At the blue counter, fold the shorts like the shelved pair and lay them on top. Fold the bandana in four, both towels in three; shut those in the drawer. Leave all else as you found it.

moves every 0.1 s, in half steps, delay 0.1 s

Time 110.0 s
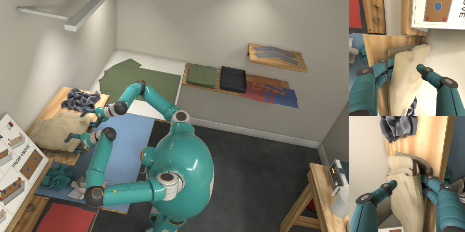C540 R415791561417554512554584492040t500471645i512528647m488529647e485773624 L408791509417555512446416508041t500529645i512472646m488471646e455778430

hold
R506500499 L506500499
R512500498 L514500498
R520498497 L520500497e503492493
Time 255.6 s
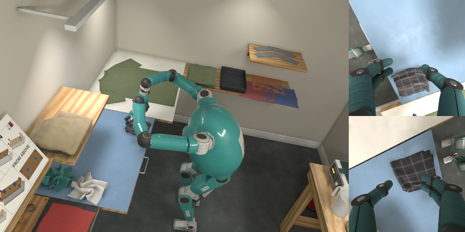C540 R483853671486599502587513453060t500461646i512538647m488538647e537812726 L475853616486599502413487547060t500540646i512462646m488462647e500805543

B502530500
B502532500
B502533500
B503534500
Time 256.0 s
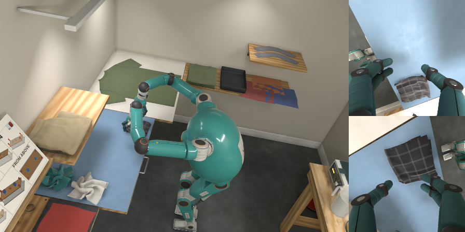C540 R480853658486599502587513453060t500461646i512538647m488538647e534812713 L472853603486599502413487547060t500540646i512462646m488462647e497805530

B503536500
B503537500
B502538500
B502538500
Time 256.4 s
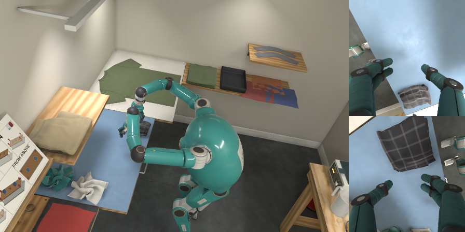C540 R477853643486599502587513453060t500461646i512538647m488538647e530812697 L469853588486599502413487547060t500540646i512462646m488462647e493805515

B503539500
B503539500
B503540500
B503540500
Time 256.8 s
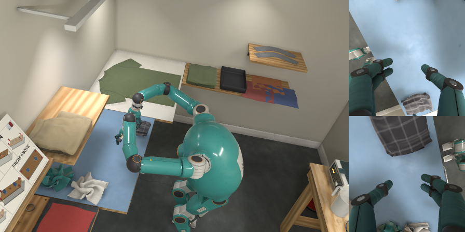C540 R472853624486599502587513453060t500461646i512538647m488538647e526812676 L465853569486599502413487547060t500540646i512462646m488462647e489805494

B503539500
B503539500
B503538500
B502538500
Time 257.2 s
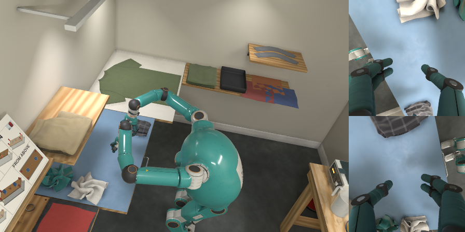C540 R469853607486599502587513453060t500461646i512538647m488538647e522812660 L461853552486599502413487547060t500540646i512462646m488462647e485805477

B502537500
B503536500
B503534500
B502533500
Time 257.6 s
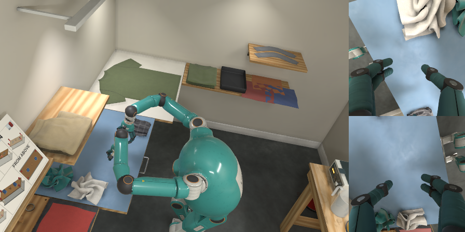C540 R466853593486599502587513453060t500461646i512538647m488538647e520812648 L458853538486599502413487547060t500540646i512462646m488462647e483805465

B502532500
B502530500
B502528500
B502526500
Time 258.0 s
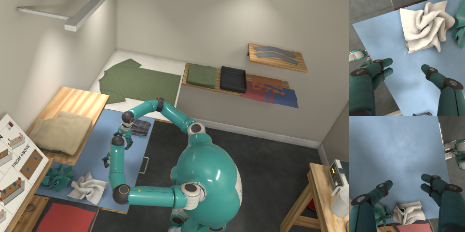C540 R463853579486599502587513453060t500461646i512538647m488538647e517812634 L455853524486599502413487547060t500540646i512462646m488462647e480805452

B502524500
B502521500
B501519500
R500500502 B501517500
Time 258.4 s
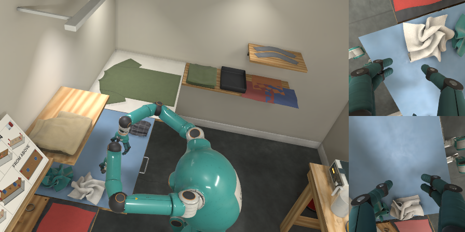C540 R460853567486599502587513453060t500461646i512538647m488538647e514812622 L452853513486599502413487547060t500540646i512462646m488462647e477805439

B501514500
B501511500
B501509500
B501507500
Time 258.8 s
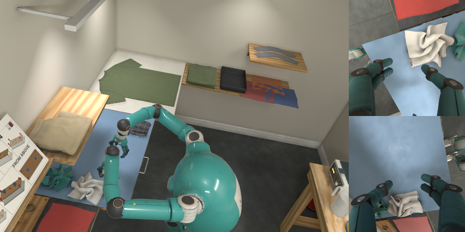C540 R459853562486599502587513453060t500461646i512538647m488538647e513812616 L451853507486599502413487547060t500540646i512462646m488462647e476805434

B500504500
hold
hold
hold
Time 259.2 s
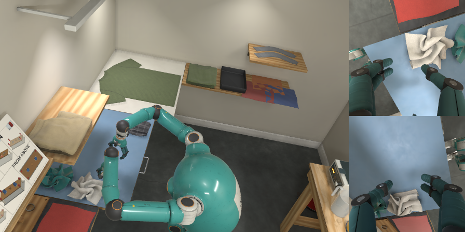C540 R459853560486599502587513453060t500461646i512538647m488538647e513812615 L451853506486599502413487547060t500540646i512462646m488462647e476805433

hold
hold
hold
hold
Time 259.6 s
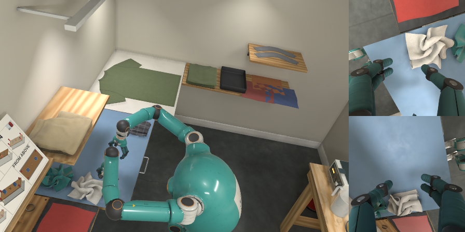C540 R459853560486599502587513453060t500461646i512538647m488538647e513812616 L451853506486599502413487547060t500540646i512462646m488462647e476805433

R498508488498496498500t500505500i500495500m500495500 L493508497500498498500t500494500i500506500m500506500
R496516472495490495500 L485518494500494498500t500488500i500512500m500512500
R491526457493482493500t500505500i500495500m500495500 L476528491501490496500t500488500i500512500m500512500
R490534447491478491500i500498500m500498500 L470532490501488494500t500498500i500501500m500502500
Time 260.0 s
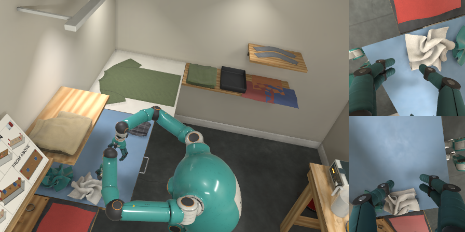C540 R458856556489599499590510457052t500465646i512534647m488534647e511813614 L449856505488599502411488544045t500532646i512470646m488470647e476806433

R489538443490478489500t500508498i500494499m500495499 L468536489501488492500t500493498i500505499m500505499
R489538443490478489500t500503499i500498499m500498499 L470538488501488494500t500498500i500501500m500502500
R490540445491478491500t500507498i500494499m500494499 L470542490501488496500t500492498i500506499m500506499
R492546449489482494500t500498501i500501501m500501501 L470548490499490496500t500499501i500502501m500502501
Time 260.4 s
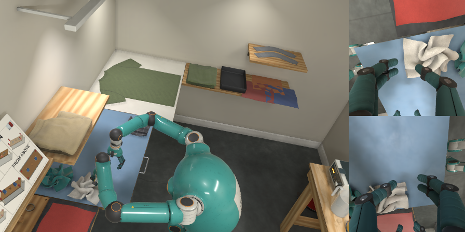C540 R456864544498600491596500473043t500470645i512530646m488530646e505819606 L442864503493600501407493535035t500526645i512474646m488475646e475811433

R493552453489486494500i500501501m500501501 L470552490499492496500t500497500i500502500m500503500
R493552456491486493500 L471554492499492496500t500492498i500506499m500507498
R495542464491488495500i500501500 L477544493500492498500t500501500i500500501m500499500
R496530474493492497500 L485532494500496498500i500499501
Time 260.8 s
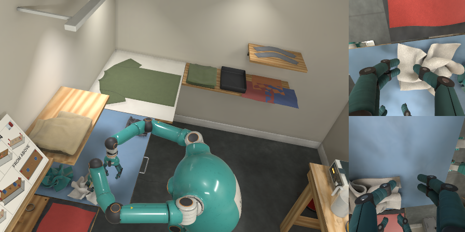C540 R455876533505598483599492486045t500469646i512530647m488530647e501828598 L436876500496600500404496529024t500520644i512479646m488480645e475818436

R498516486 L491516497m500496501
Li500499500
hold
L502500500500498500500
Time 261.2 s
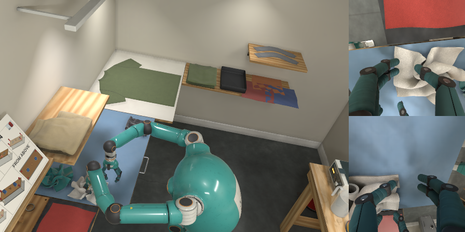C540 R454878531506598482599492487045t500468646i512531647m488530647e501829596 L434878500497600501404497528031t500525645i512476647m488476646e475819436

L500500500
hold
hold
R500504500 L500504500500502500500
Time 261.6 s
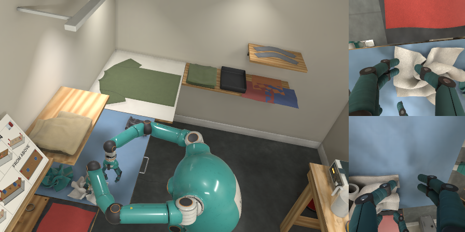C540 R454878531506598482599492487045t500468646i512531647m488530647e501829596 L434878500497600501404497527031t500525645i512476647m488476646e475819436

R500510498 L500510498
R502512498 L500514498500502500500
R502512498 L498514498
R500512498 L498512498500502498500
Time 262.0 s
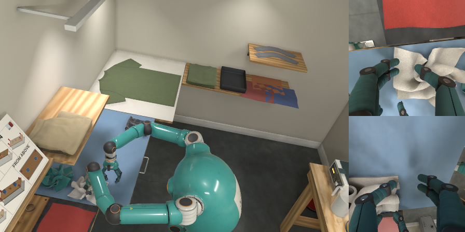C540 R454880531506598482599492487045t500468646i512531647m488530647e501830596 L434881500497600501404497529031t500525645i512476647m488476646e475820436

R500512498 L498512498
R500510498 L497512496500502500500
R500510498500500498500 L497514496500502500500
R500510500 L498512498500502500500
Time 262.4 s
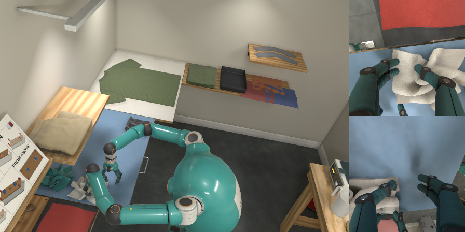C540 R454882530506598482599492487045t500468646i512531647m488530647e501831596 L434883499498600501405498530031t500525645i512476647m488476646e475821436

R500512500 L500512498500502500500
L500508498
hold
hold
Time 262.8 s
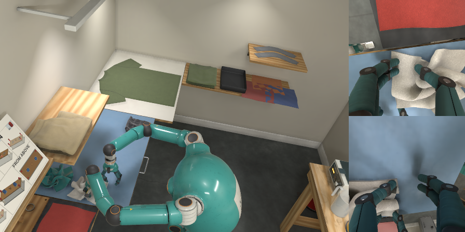C540 R454884530507598482599491487045t500468646i512531647m488530647e501832595 L434885499498600501405498531031t500525645i512476647m488476646e475822436

hold
R500502500 L500502500
R500504500 L500504500
R500506498 L500506500
R500508498 L500508500
R502508498 L500508500t500501501
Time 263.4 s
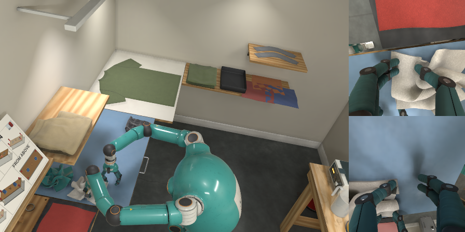C540 R454885530507598482599491487045t500468646i512531647m488530647e501833595 L434886499498600501405498531031t500525645i512476647m488476646e475823436

R502508498 L500510500t500501501
Rt500499500
R500508500
hold
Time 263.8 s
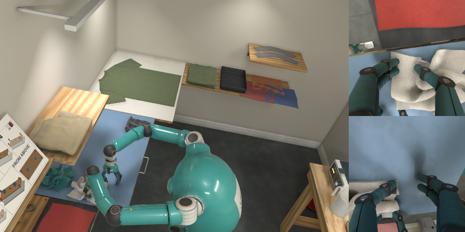C540 R454885530506598482599492487045t500469645i512531647m488530647e501833595 L434886499497600501405497531031t500524645i512476647m488476646e475823436

Lt500502501i500499500
R502508498
Lm500499501
Rt500498501
hold
Lt500503501
Lt500496500i500504500m500505500
hold
L500506500t500495500i500504500m500505500
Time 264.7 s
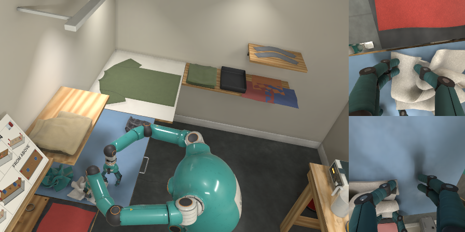C540 R454885530505598482599492487045t500468645i512531647m488530647e501833595 L434886499497600501405497531027t500523645i512478646m488479647e475823436

L500508500t500495500i500504500m500505500
Rt500498501 Lt500495500i500504500m500505500
Lt500495500i500504500m500505500
Lt500495500i500504500m500505500
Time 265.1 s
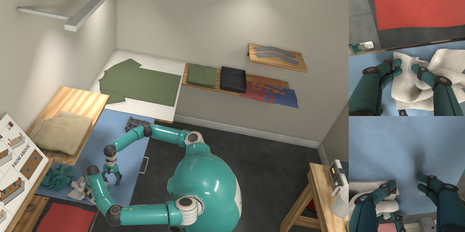C540 R454885530505598482599492487045t500468645i512531647m488530647e501833595 L434886499497600501405497531018t500518645i512482646m488484647e475823436

Rt500497501 Lt500495500i500504500m500505500
Lt500495500i500504500m500505500
Lt500496500i500504500m500505500
Lt500495500i500504501m500505500
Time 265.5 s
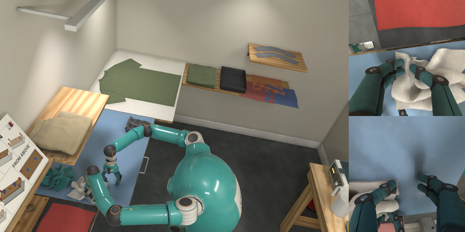C540 R454885530505598482599492487045t500468645i512531647m488530647e501833595 L434886499497600501405497531009t500514645i512487646m488489647e475823436

Lt500501500i500504501m500506500
Lt500501500i500505500m500506499
Li500506500m500507500
L500510498500500498500i500506499m500507499
L498508498i500506499m500507499
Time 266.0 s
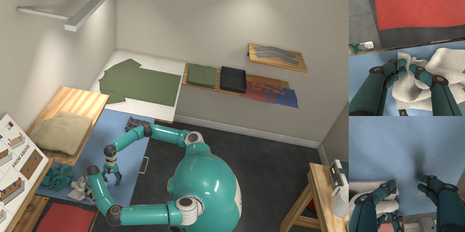C540 R455885530505598482599492487046t500468646i512531647m488530647e501833595 L434886499497600501405497531005t500514645i512491647m488493648e475823436

Li500507499
Lm500503499
Lt500497499i500503499m500505498
Lt500491497i500507497m500510496
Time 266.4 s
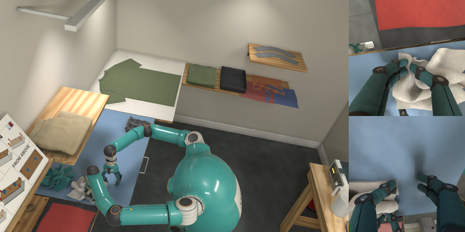C540 R455885530505598482599492487046t500468646i512531647m488530647e501833595 L434886499498600501405498531001t500514645i512496647m488497648e475823436

Lt500485494i500511494m500514493
Lt500484493i500512494m500515493
hold
hold
hold
L500510500
hold
hold
hold
Rt500497501
L500508498
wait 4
L500510500
hold
hold
Rt500497500
hold
hold
hold
R500508500t500497501
R501506504
R501506508
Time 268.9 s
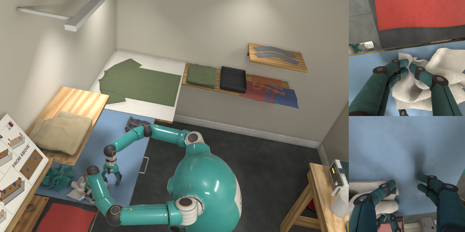C540 R455886530506598482599492487046t500468645i512531647m488530647e501833595 L434886499497600501405497531000t500513645i512496647m488497647e475823436

R500508512
R500508516500500498500
R501508520t500498501
R504510524
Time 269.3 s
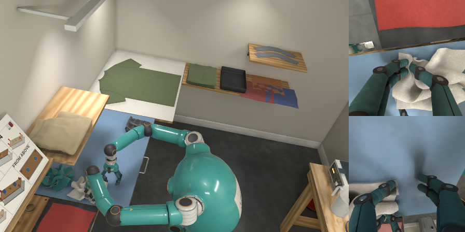C540 R455885532506598481599492488047t500467645i512531647m488530647e502833597 L434886499498600501405497531000t500513645i512496647m488497647e475823436

R504510528
R505510532t500499501
R505512536
R504512538
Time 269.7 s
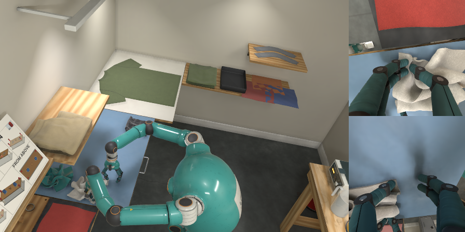C540 R455885537505598481599492488047t500467646i512531647m488530647e504833601 L434886499498600501405497531000t500513645i512496647m488497647e475823436

R504512540
R506514540
R506514538
R506514540
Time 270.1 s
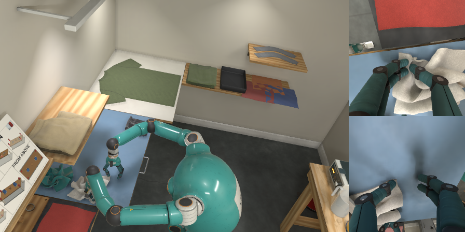C540 R456885544505598481599493488046t500468646i512531647m488530647e507833606 L434886499497600501405497531000t500513645i512496647m488497647e475823436

R506514540
R506514540
R506514538
R506514538
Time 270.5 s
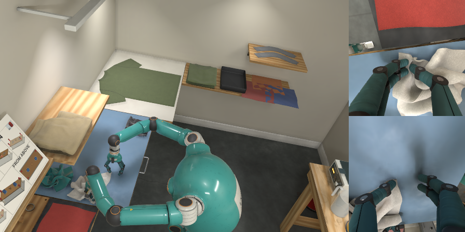C540 R457885551505598481599493488046t500468646i512531647m488530647e510832610 L434886499497600501405497531000t500513645i512496647m488497647e475823436

R505514536
R505514534
R504514530
R504514528
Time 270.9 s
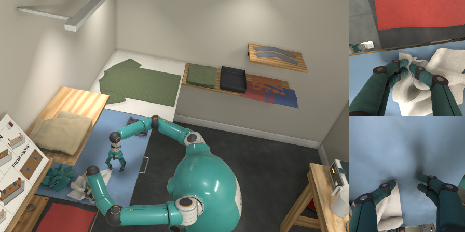C540 R457885558505598481599493488046t500468646i512531647m488530647e513832614 L434886499497600501405497531000t500513645i512496647m488497647e475823436

R504512524
R503512520
R502512516
R502512514
